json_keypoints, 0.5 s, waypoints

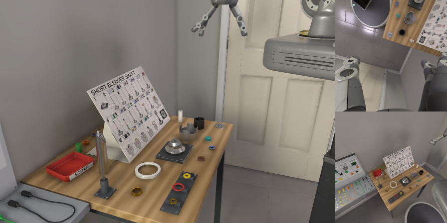R 496 -119 1209, -3 4 -100, 77 64 0, 152, tips 0 -93 176, 30 121 160, 0 90 178, -30 121 160. Base. Camera -211 872 1326, 68 -63 -38, -69 -73 -1
{"arm": {"points": [499.7, -123.5, 1328.9, 430.0, -174.2, 1208.9, 562.0, -63.5, 1209.2], "thumb": [0.0, -92.6, 175.9], "index": [30.3, 121.3, 160.0], "middle": [0.0, 90.1, 178.2], "ring": [-30.3, 121.3, 160.0]}, "base": [0.0, 0.0, 0.000]}

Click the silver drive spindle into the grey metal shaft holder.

{"arm": {"points": [487.4, -87.4, 1373.2, 404.7, -60.9, 1253.7, 574.9, -87.6, 1254.2], "thumb": [0.0, -92.3, 176.1], "index": [30.3, 125.6, 156.0], "ring": [-30.3, 125.6, 156.0]}}
